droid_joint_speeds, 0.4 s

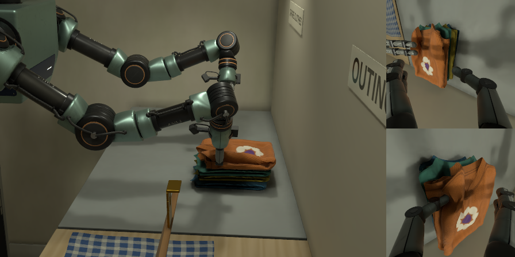R joints 47 -7 61 28 -103 -77, 635 -55 89, 0 53 -85, 1 85 53, 84, tips 0 -11 143, 12 89 139, -12 90 139. L joints 56 4 57 37 -111 -80, 656 153 152, 0 -52 -85, 1 85 -52, 84, tips 0 11 142, 12 -90 138, -12 -90 139. Torso joints 666. Base. Camera 611 -1377 628, -4 94 -33, 100 4 2

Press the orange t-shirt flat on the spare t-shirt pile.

[0.01, 0.03, 0.00, 0.03, -0.01, -0.01, 0.34, 0.000, 0.000, 0.000, 0.000, 0.000, 0.000, 0.000, 0.000, 0.000, 0.00, 0.00, 0.00, 0.00, 0.00, 0.00, 0.34, 0.000, 0.000, 0.000, 0.000, 0.000, 0.000, 0.000, 0.000, 0.000, 0.000, 0.000, 0.000, 0.000]
